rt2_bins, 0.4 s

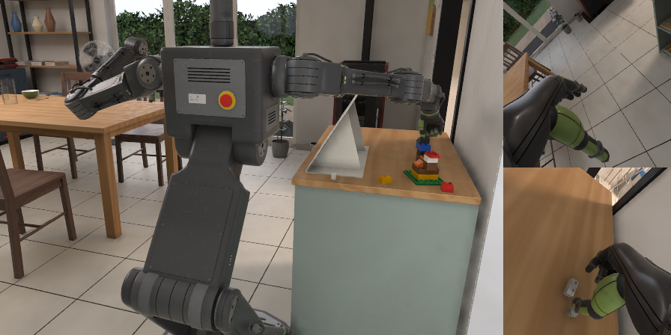R 612 -558 871, -2 1 -100, 97 -23 -2, 31, tips 15 15 124, 15 79 125, 6 43 74, -10 40 66, -21 39 59. L 388 444 1028, 0 0 -100, -100 0 0, 96, tips 15 12 123, 21 -106 124, 4 -106 125, -13 -107 122, -28 -104 102. Base. Camera -1017 -465 1265, 89 33 -31, 35 -94 0

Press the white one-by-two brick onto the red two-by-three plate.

0 127 130 101 125 125 128 172 128 128 128 128 128 128 128 128 128 128 128 128 128 128 128 128 128 128 128 128 128 0 128 128 128 128 128 128 128 128 128 128 128 128 128 128 128 128 128 128
